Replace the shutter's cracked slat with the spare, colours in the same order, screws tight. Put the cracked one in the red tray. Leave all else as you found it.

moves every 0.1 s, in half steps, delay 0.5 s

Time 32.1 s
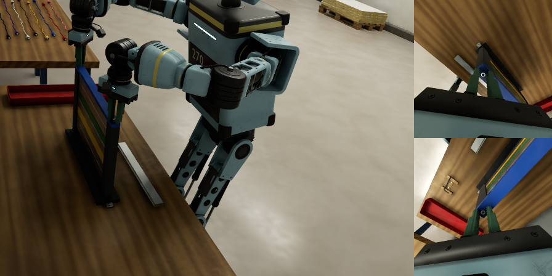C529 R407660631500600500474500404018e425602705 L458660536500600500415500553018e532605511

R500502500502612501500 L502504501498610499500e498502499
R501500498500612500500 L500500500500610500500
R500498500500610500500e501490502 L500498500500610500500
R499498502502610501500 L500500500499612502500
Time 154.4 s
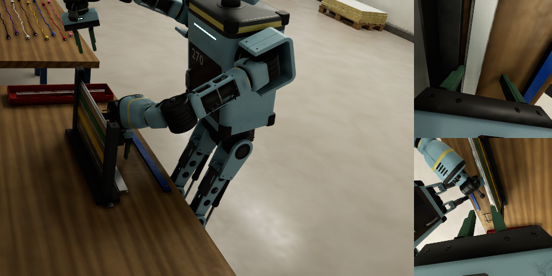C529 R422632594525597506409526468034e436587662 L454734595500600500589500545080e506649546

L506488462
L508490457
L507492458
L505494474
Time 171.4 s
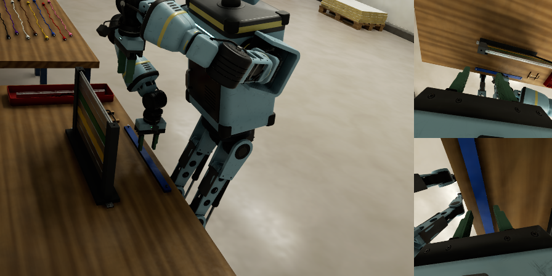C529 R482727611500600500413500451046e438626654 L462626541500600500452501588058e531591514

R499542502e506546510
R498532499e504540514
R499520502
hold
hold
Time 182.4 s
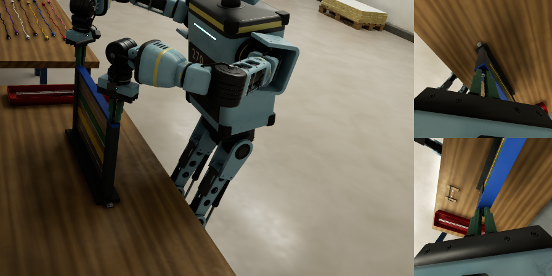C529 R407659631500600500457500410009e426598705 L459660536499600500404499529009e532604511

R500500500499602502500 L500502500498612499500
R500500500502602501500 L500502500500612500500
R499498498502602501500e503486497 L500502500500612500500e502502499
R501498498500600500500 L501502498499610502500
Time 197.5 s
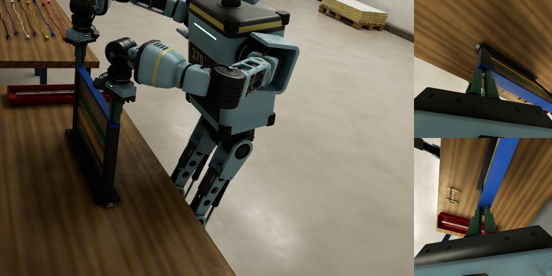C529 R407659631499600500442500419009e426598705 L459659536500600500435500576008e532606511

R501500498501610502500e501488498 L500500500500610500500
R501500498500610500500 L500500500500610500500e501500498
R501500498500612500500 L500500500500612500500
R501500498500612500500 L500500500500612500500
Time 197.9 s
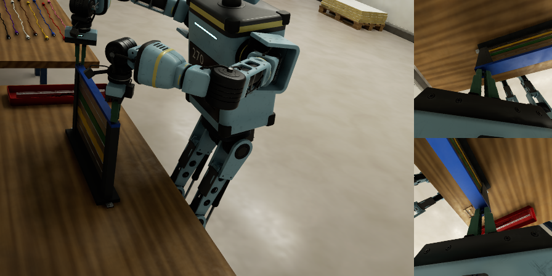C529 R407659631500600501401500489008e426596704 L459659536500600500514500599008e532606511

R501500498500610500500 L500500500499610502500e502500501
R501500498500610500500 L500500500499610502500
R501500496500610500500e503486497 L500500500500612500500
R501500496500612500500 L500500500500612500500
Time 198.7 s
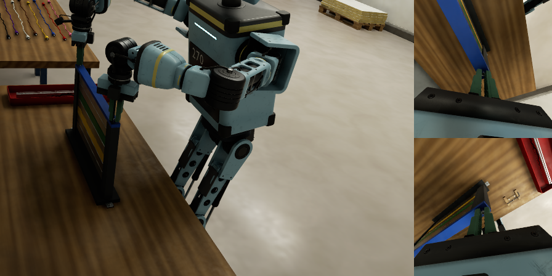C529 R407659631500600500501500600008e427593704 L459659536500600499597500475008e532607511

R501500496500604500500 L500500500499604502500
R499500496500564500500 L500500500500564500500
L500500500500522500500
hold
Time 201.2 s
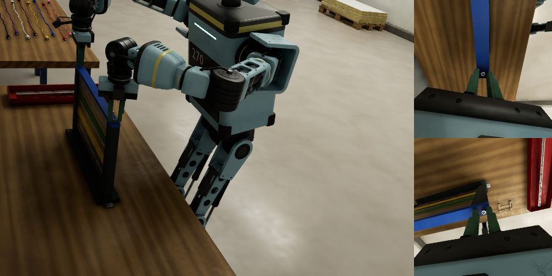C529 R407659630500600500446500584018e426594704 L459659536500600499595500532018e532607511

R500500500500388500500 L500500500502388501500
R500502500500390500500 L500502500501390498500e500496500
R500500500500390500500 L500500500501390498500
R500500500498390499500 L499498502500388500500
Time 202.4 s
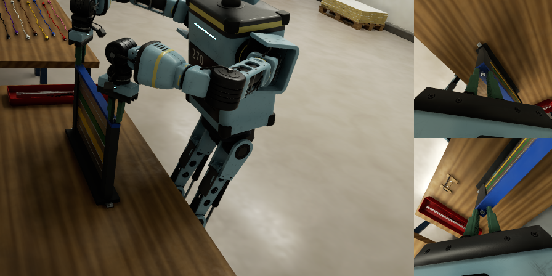C529 R407659630500600500497500400018e426598705 L459659536500600500404500527018e532606511

R500498500500436500500 L500500500500436500500
R500500500500486500489 L500500500500486500489
R500500500500544500500 L500500500500544500500
R500502500500590500500 L500500500500588500500e500498500
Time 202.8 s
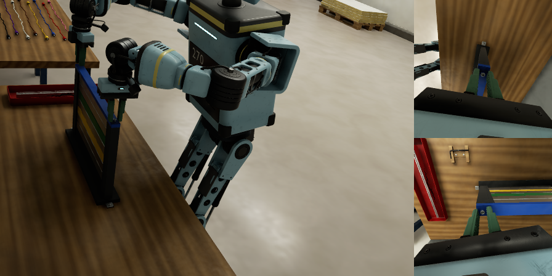C529 R407659630500600499573500432018e426601705 L459659536500600500416500446018e532606511

R500502500502608501500 L500500500500608500500
R500500500502610501497e501490496 L500500500500612500500
R501500498500610500497 L500500500500610500497
R501500498500610500497 L500500500499610502497e500498500
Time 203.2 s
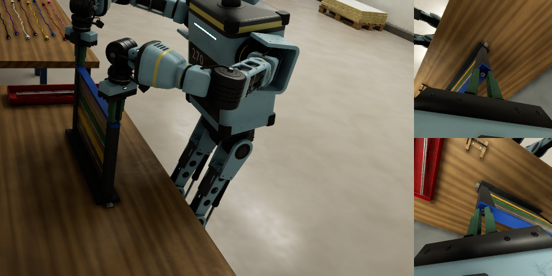C529 R407659630500600500591500458009e425601705 L459660536500600500437500422011e532606511

R501500498500612500500 L500500500499612502497
R501500498500612500500 L500500500500612500497
R501500498500610500500e501490498 L500500500498612499497
R501500498500610500500 L500500500498612499497
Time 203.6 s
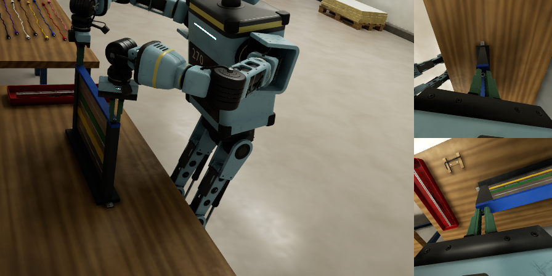C529 R407659631499600500532500405009e426599705 L459660536500600500400500491009e532606511

R501500496499612502500 L500500500500612500497e500496500
R501500496499610502500 L500500500500610500497
R501500496500612500500 L500500500500610500497
R501500496500612500500 L500500500500610500497
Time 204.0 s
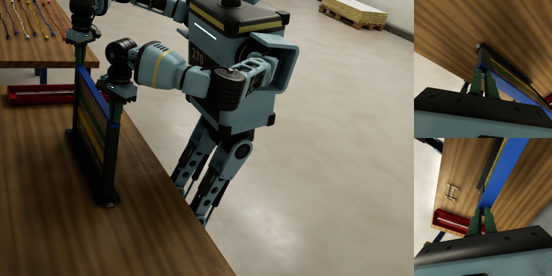C529 R407659631500600500451500413009e426599705 L458660536500600500427500569009e532607511

R499500496500610500500e503488497 L500500500500612500497e500498500
R499500496500610500500 L501500498500610500497
R499500496499610502500 L501500498500610500497
R499500496499610502500 L501500498500610500500e502498501
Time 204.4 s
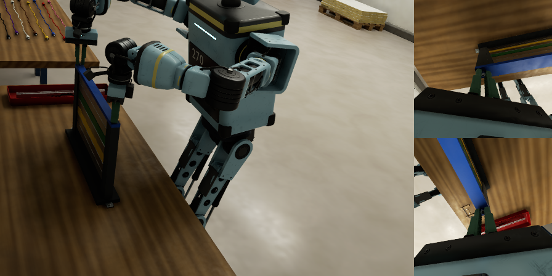C529 R407659631500600500402500479009e426597705 L458660536500600500503500600009e532607511

R499500496499610502500 L501500498498610501497
R499500496500612500500 L501500498498612501497
R499500496500610500500e501488496 L501500498500610500500
R499500496499610502500 L501500498500612500500e501498498
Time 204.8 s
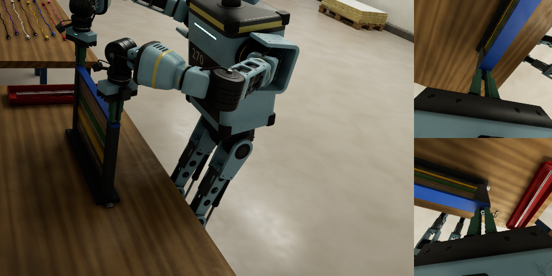C529 R407659631501600501414500551009e426595704 L458660536500600500570499572009e532607511

R499500498499610502500 L501500498500610500497
R499500498500610500500 L501500498498610499497
R499500498500612500500 L501500498498610499497e500498500
R499500498502612501500 L501500498500610500500
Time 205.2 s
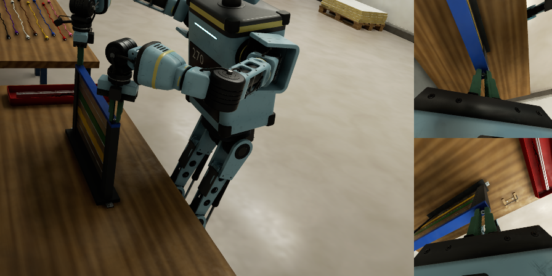C529 R407659631501600500481500598009e427594704 L459660536500600500600500495009e532608511

R499500498502612501500 L501500498500612500497
R499500498500602500500e505484495 L500500500499602502497e502498501
R499500498499562502500 L500500500500564500497
R499500498500522500500 L500500500500524500497
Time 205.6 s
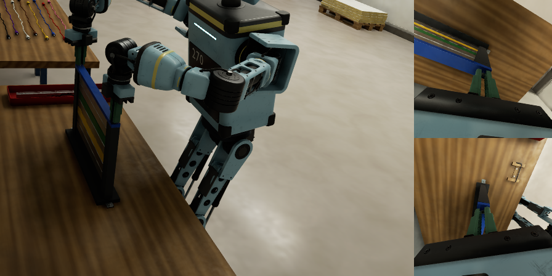C529 R407659631501600500569500573009e427591704 L459660536500600499554499416009e532608511

L500500500500504500497
L500500500500498500497
L500500500500498500497
R501500498499490502509 L500500500500492500509
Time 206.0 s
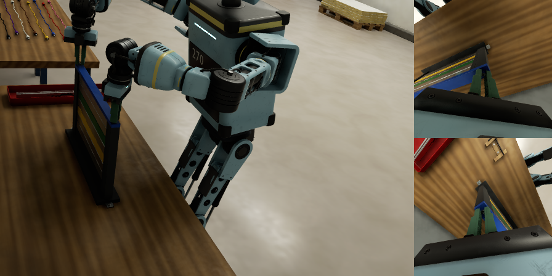C529 R407660631501600500600500509009e428589703 L459660536500600500486500401009e532608511

R501500498499452502500 L500500500500454500500
R501500498498410499500 L500500500500412500500
R500500500499392498500 L500500500501392498500e498498499
R498500501500390500500 L500500500502390499500
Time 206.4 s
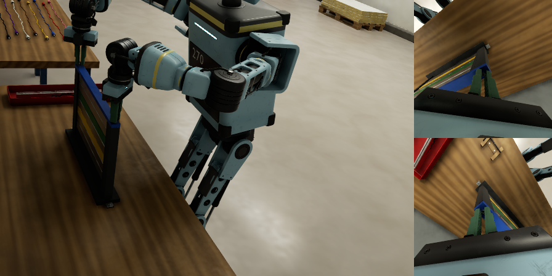C529 R407660631501600500600499499009e428588703 L459660536500600500476500403009e532608511

R499500502500388500500 L500500500500388500500
R500498500498388499500e499504502 L501500498500388500500e500494500
R500500500498390499500 L500500500500390500500
R500502500500390500500 L500500500500390500500
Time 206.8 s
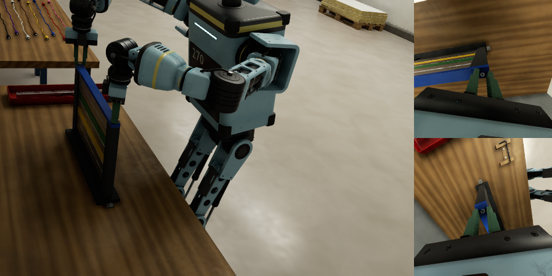C529 R407659630500600500590500544018e427589703 L459660536500600499521499402018e532608511

R500502500500390500500 L499502502500390500500
R500500500498390499500 L500500500500390500500e499496502
R500500500498390499500 L500500500502390501500
R500500500500390500500 L500498500502390501500
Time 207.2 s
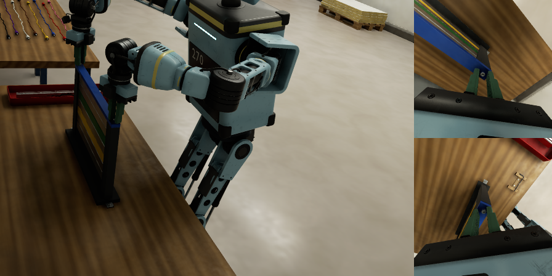C529 R407659630501600500526500596018e427592704 L459660536500600500587500451018e532607511

R500502500500390500500e498504499 L500502500502390499500e498498499
R500500500498390499500 L498500499501390498500
R500500500498388499500 L500500500500388500500
R500500500500390500500 L500500500500390500500e502496499
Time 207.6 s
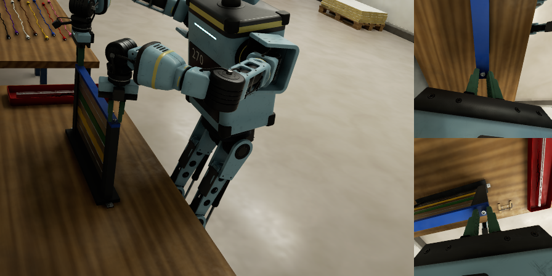C529 R407659630500600500445500584018e426594704 L459660536500600499594500533018e532607511

R500500500500390500500 L500500500502390501500
R500500500498390499500e499502502 L500500500502390501500
R500500500498388499500 L500500500501388498500
R500498500500390500500 L500500500501390498500
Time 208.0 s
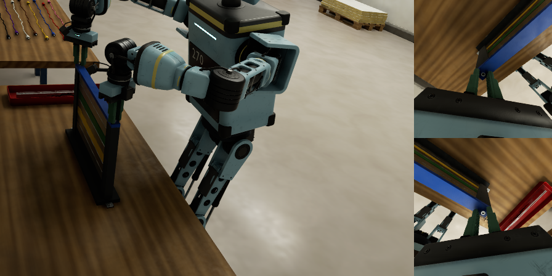C529 R407660630500600500401500515018e426596704 L458660536500600500538500592018e532607511

R499500502500390500500 L500500500500390500500e502494501
R500500500500390500500 L500500500500388500500
R500500500500390500500 L500498500502388501500
R500502500501388498500e500504500 L500502500502390501500
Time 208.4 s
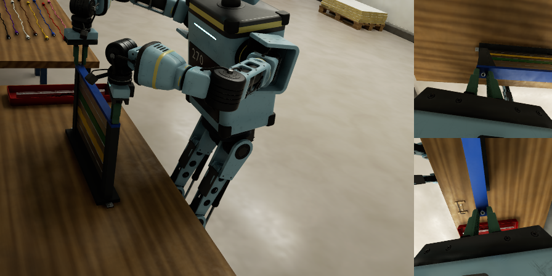C529 R407659630500600500423500436018e426597705 L459660536500600500456500590018e532607511

R500500500499390498500 L500500500500390500500
R500500500498390499500 L500500500500390500500e500492500
R499502502500388500500 L500502500501388498500
R500500500500398500500 L500500500500398500500
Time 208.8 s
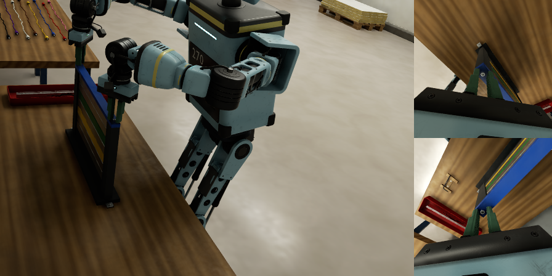C529 R407659630499600500497500400018e426599705 L458660536500600500404500526018e532606511

R501500498500436500500e500496500 L500498500500436500500
R500500500500484500489 L500500500500484500489
R500498500500544500500 L500500500500544500500e502496501
R500498500500590500500 L500498500500590500500
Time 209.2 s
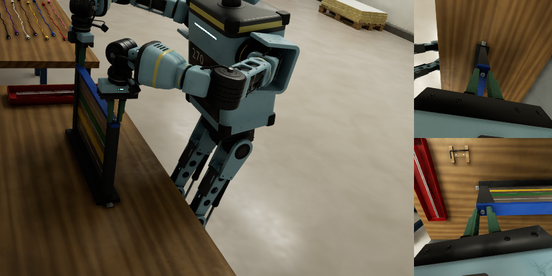C529 R407660631500600500573500431018e426600705 L459660536500600500416500446018e532606511

R501500498500608500500 L500498500500608500500
R501500498502610501500 L500498500499610502500e501500498
R501500498502612501497 L500498500499612502497
R501500498500610500500 L500498500500610500500
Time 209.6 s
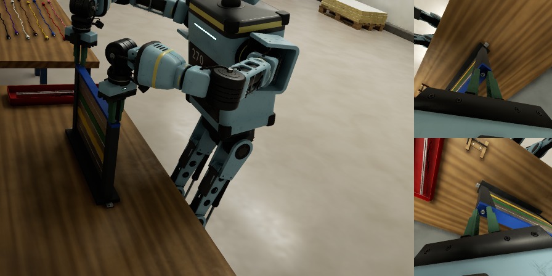C529 R407660630500600500591500458010e425601705 L458660536500600500438500421010e532606511

R501500498499610502500e502490501 L500498500500612500500e499498502
R501500498499610502500 L500498500500610500500
R501500498500610500500 L500498500500610500500
R501500498500610500500 L500498500500610500500
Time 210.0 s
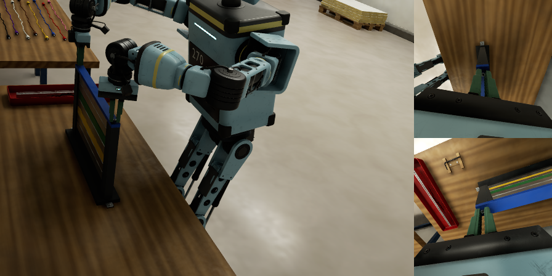C529 R407659631500600500532500405008e426600705 L459660536499600500400499491009e532606511

R501500496500610500500e501490498 L500498500500610500500e500496500
R501500496499610502500 L500498500499610502500
R501500496499612502500 L500498500499612502500
R501500496500610500500 L500498500498610499500
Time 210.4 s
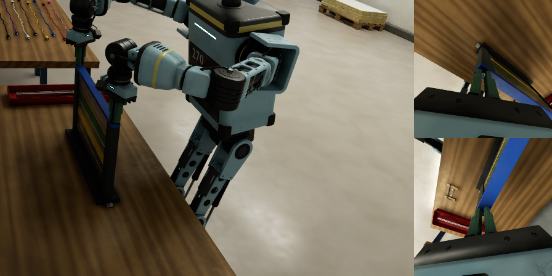C529 R407660631499600500460500408008e426598705 L459660536500600501421500561009e532607511

R501500496500610500500e501490496 L500498500498610499500e498496501
R499500496499610502500 L500498500500610500500
R499500496499610502500 L500498500500612500500
R499500496499610502500 L500498500500612500500e502498501
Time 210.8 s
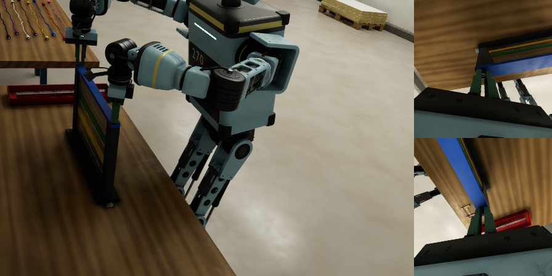C529 R407660631500600501402500479008e426597705 L459660536500600501503499600009e532607511

R499500496499610502500 L500498500500610500500
R499500496499610502500 L500498500500610500500
R499500496500610500500e502486499 L500498500500610500500e501498498
R499500496500612500500 L500498500499612502500
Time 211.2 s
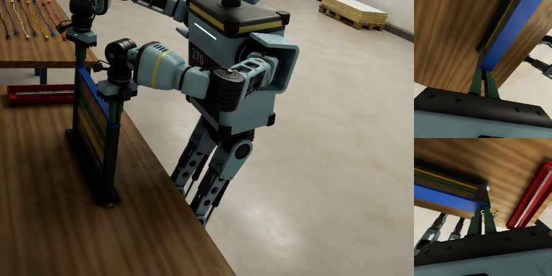C529 R407660631500600501420500560008e426595704 L459660536501600500577500564009e532607511

R499500498499610502500 L500498500499610502500
R499500498499610502500 L500498500500610500500e502498501
R499500498499612502500 L500498500500610500500
R499500498500612500500 L501498498500612500500
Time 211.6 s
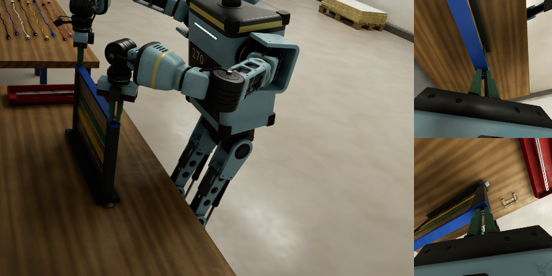C529 R407660631500600501491499600008e426594704 L459660536501600500599499485009e532608511

R499500498500610500500 L501498498500610500500
R499498498500602500500e504484495 L501498498498604499500e501496498
R499498498499562502500 L500498500500564500500
R501498498499522502500 L500498500500522500500
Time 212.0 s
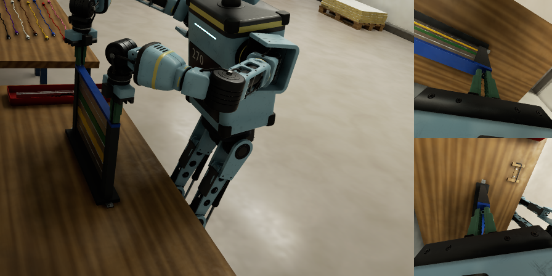C529 R407660631501600500560499580008e427591704 L458660536500600500563500422009e532608511

R501498498500504500500
hold
hold
hold
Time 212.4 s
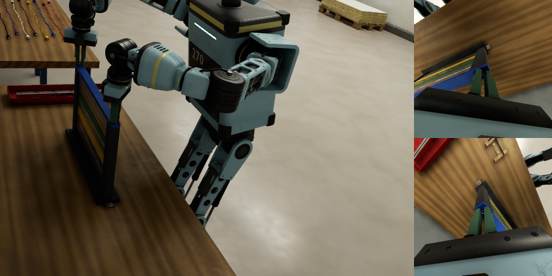C529 R407660631501600500600499504008e427589703 L458660536500600500480500402009e532608511

hold
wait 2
R501498498500452500510 L501496498500454500509
R501498498498404499500 L501496498500406500500
R500500500498390499500 L502500501500392500500e500496500
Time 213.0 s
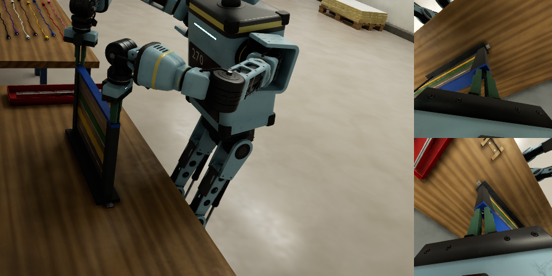C529 R407660631500600500600500499008e428588703 L458660536500600500476500403009e532608511

R500502500500388500500 L501502502500390500500
R500500500500390500500 L500500500500390500500
R500500500498388499500e499506502 L501502498502388501500e500498500
R499500502498390499500 L500500500502390501500
R500500500500390500500 L500498500500390500500
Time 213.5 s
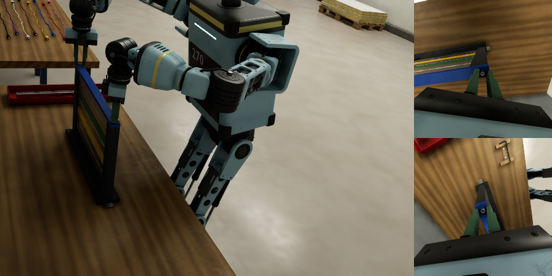C529 R407659630500600500590500544018e427590703 L459660536500600499521500402018e532608511

R500502500500388500500 L500502500501388498500e498498501
R500500500498388499500 L500500500501390498500
R500498500498390499500 L500498500500390500500
R500500500500388500500e500504500 L500500500500388500500e500498500
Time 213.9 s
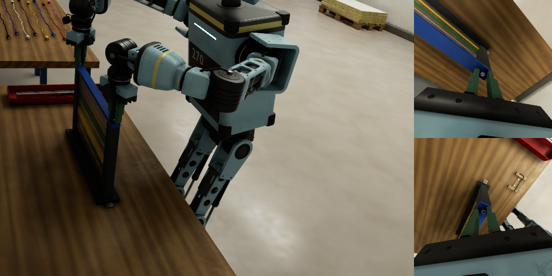C529 R407660630501600500527500596018e427592704 L459660536500600500587500451018e532608511

R500500500500390500500 L500500500500390500500
R500500500498390499500 L500498500502390501500
R500500500498390499500 L500500500502390501500e502498499
R500500500500388500500 L500500500500388500500
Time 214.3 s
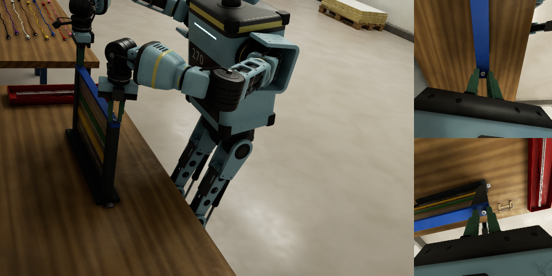C529 R407660630501600500445500584018e426595704 L459660536501600500595500532018e532607511

R500500500500388500500e499502502 L499500502500388500500
R500500500498388499500 L500500500502390499500
R500498500498390499500 L500498500502390501500e500494500
R499498502500390500500 L500498500500390500500
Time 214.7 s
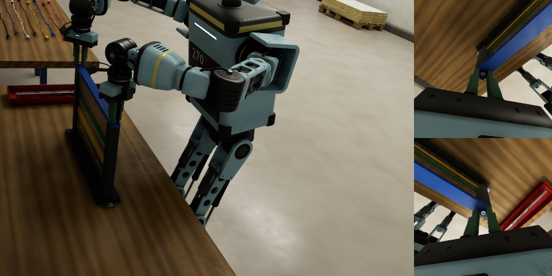C529 R407660630500600500401500515018e426596704 L459660536500600500539500592018e532607511

R499500502500390500500 L500500500500390500500
R500502500500390500500e500504500 L500502500501390498500e500498500
R499500498498390499500 L500500500502390501500
R500500500499390498500 L500500500500390500500
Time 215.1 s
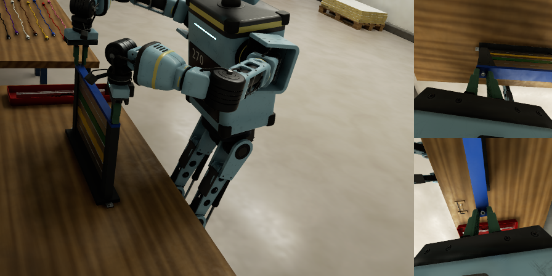C529 R407660630500600500418500443018e426598705 L459660536500600500466500594018e532607511

R499502502500390500500 L500502500500388500500e500496500
R500500500500390500500 L500500500500390500500
R501498498500388500500e501498498 L500498500502390501500
R501500498500396500500 L500500500502398501500
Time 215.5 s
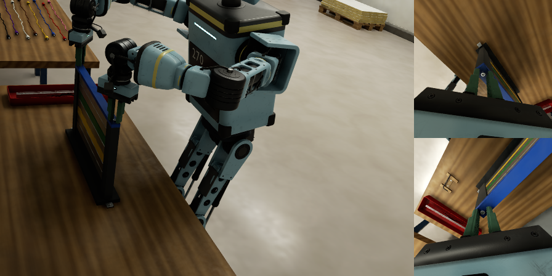C529 R407660630499600500498500400018e426599705 L458660536500600500404500527018e532606511

R500500500500436500500 L500500500500436500500
R500500500500486500489 L500500500500484500489
R499500502500544500500 L500498500500544500500
R500500500500588500500 L500500500500590500500e500496500
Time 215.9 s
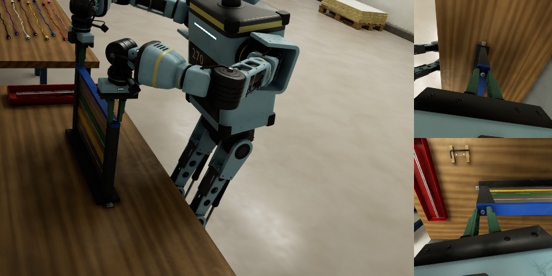C529 R407660630500600500573500432018e425601705 L459660536500600500416500446018e532606511

R502500501500606500500 L500500500498606499500
R502500501500612500500e500490500 L500500500498610499497
R502500501500612500497 L500500500500612500497
R502500499502610501497 L500500500499612502497e502500499
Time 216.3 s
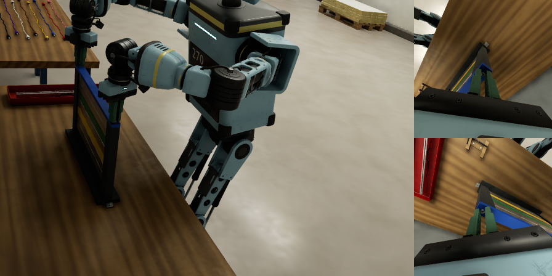C529 R407660630500600500593500463011e426601705 L459660536499600500441500419010e532606511

R502500499501610498497 L500500500499610502500
R502500499500610500500 L500500500500610500500
R503500497500610500500 L500500500500610500500e500500500
R503500497500610500500 L500500500500612500500
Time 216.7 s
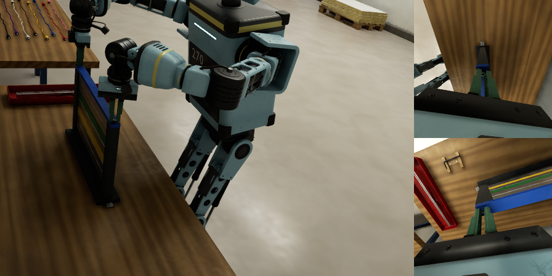C529 R407660631499600499533500406009e426600705 L459660536500600500400500491009e532606511

R501500496500612500500e501488496 L500500500500612500500
R501500496500610500500 L500500500500610500500
R501500496500612500500 L500500500500610500500e500498500
R501500496500610500500 L500500500500610500500
